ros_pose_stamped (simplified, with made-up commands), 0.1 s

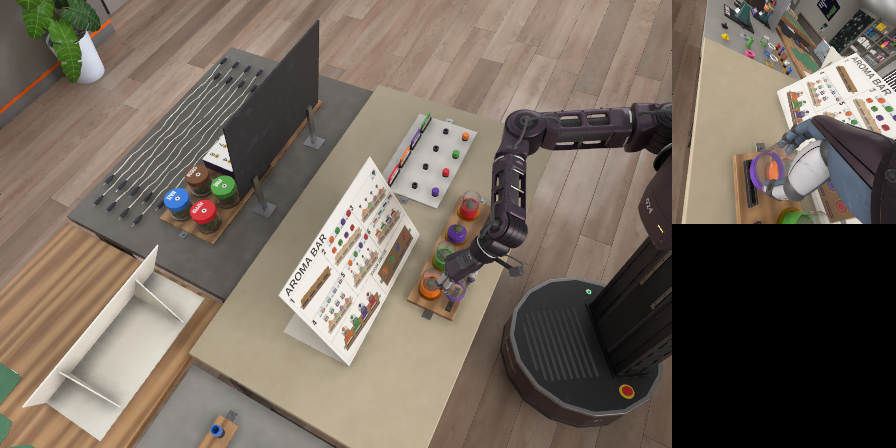R 562 64 113, 0 0 -100, 98 22 0, 43, tips 13 11 105, 20 66 106, 5 67 105, -8 37 47, -19 36 43. Base. Camera 797 572 1201, 3 -55 -83, -99 7 -8
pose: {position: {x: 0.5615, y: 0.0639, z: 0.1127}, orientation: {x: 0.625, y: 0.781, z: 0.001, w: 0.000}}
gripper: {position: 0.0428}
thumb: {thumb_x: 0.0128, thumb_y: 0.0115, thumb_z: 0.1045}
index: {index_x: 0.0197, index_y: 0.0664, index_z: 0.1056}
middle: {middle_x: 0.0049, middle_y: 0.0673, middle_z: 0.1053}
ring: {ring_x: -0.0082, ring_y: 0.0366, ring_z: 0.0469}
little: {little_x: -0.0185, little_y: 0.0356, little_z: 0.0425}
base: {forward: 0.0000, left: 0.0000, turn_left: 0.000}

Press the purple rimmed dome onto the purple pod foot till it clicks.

pose: {position: {x: 0.5533, y: 0.0547, z: 0.1145}, orientation: {x: 0.632, y: 0.775, z: 0.001, w: -0.001}}
gripper: {position: 0.0275}
thumb: {thumb_x: 0.0137, thumb_y: 0.0280, thumb_z: 0.1020}
index: {index_x: 0.0188, index_y: 0.0583, index_z: 0.1046}
middle: {middle_x: 0.0049, middle_y: 0.0592, middle_z: 0.1033}
ring: {ring_x: -0.0082, ring_y: 0.0367, ring_z: 0.0468}
little: {little_x: -0.0183, little_y: 0.0356, little_z: 0.0424}
base: {forward: -0.0001, left: -0.0001, turn_left: 0.000}
